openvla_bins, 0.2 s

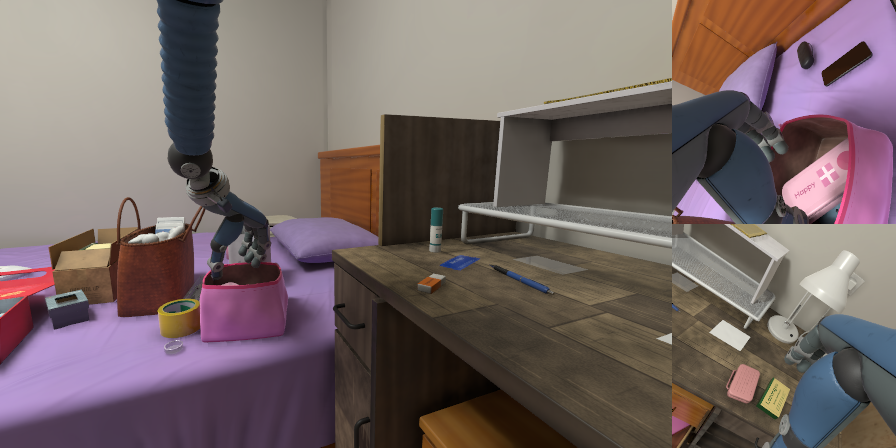R 206 -89 -10, 0 98 18, 93 -7 36, 154, tips 26 -17 196, 37 167 199, 7 168 200, -22 168 194. L -259 105 840, -26 90 36, -55 17 -82, 92, tips 27 -16 198, 37 -134 200, 7 -134 199, -22 -136 193. Camera 941, -1 -98 -18

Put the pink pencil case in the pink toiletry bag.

128 128 128 128 128 128 255 128 128 128 128 128 128 128 128 128 128 128 128 122 100 112 128 128 128 153 128 128 128 128 128 128 128 128 128 128 128 128
